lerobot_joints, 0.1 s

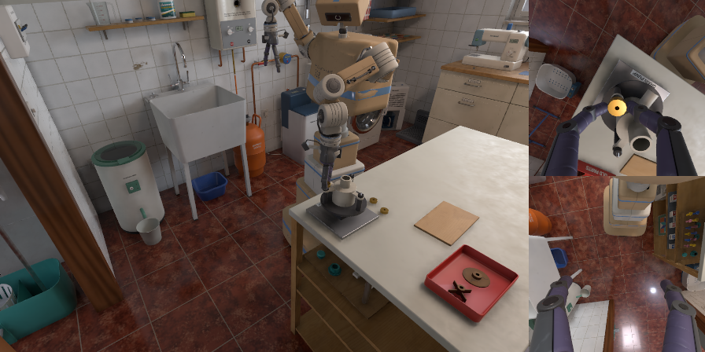R joints 147 0 -109 82 -84 58 75, 337 -84 387, 0 0 -100, 0 100 0, 126, tips 0 -74 146, 0 74 147. L joints -61 135 33 58 -68 35 145, 430 551 151, 0 0 -100, -71 -71 0, 25, tips 0 21 146, 0 -20 146. Torso joints 517. Base. Camera 898 1208 702, -30 -78 -55, -92 39 -5
{"right_j1.pos": 147.5, "right_j2.pos": -0.3, "right_j3.pos": -108.7, "right_j4.pos": 81.6, "right_j5.pos": -83.9, "right_j6.pos": 58.3, "right_j7.pos": 75.1, "right_grip.pos": 100, "right_thumb_x.pos": 0.0, "right_thumb_y.pos": -74.4, "right_thumb_z.pos": 146.1, "right_index_x.pos": 0.0, "right_index_y.pos": 73.6, "right_index_z.pos": 146.7, "left_j1.pos": -61.2, "left_j2.pos": 134.7, "left_j3.pos": 33.3, "left_j4.pos": 58.2, "left_j5.pos": -68.3, "left_j6.pos": 34.6, "left_j7.pos": 145.2, "left_grip.pos": 19, "left_thumb_x.pos": 0.0, "left_thumb_y.pos": 21.0, "left_thumb_z.pos": 146.4, "left_index_x.pos": 0.0, "left_index_y.pos": -20.1, "left_index_z.pos": 146.4, "t1.pos": 517.0, "forward.pos": 0.0, "left.pos": 0.0, "turn_left.pos": 0.0}

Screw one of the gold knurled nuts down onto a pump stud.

{"right_j1.pos": 147.5, "right_j2.pos": -0.3, "right_j3.pos": -108.7, "right_j4.pos": 81.6, "right_j5.pos": -83.9, "right_j6.pos": 58.3, "right_j7.pos": 75.1, "right_grip.pos": 100, "right_thumb_x.pos": 0.0, "right_thumb_y.pos": -74.4, "right_thumb_z.pos": 146.1, "right_index_x.pos": 0.0, "right_index_y.pos": 73.6, "right_index_z.pos": 146.8, "left_j1.pos": -60.2, "left_j2.pos": 135.5, "left_j3.pos": 30.3, "left_j4.pos": 59.2, "left_j5.pos": -65.7, "left_j6.pos": 36.3, "left_j7.pos": 135.1, "left_grip.pos": 16, "left_thumb_x.pos": 0.0, "left_thumb_y.pos": 20.8, "left_thumb_z.pos": 146.2, "left_index_x.pos": 0.0, "left_index_y.pos": -16.8, "left_index_z.pos": 146.3, "t1.pos": 517.0, "forward.pos": 0.1, "left.pos": 0.0, "turn_left.pos": 0.0}
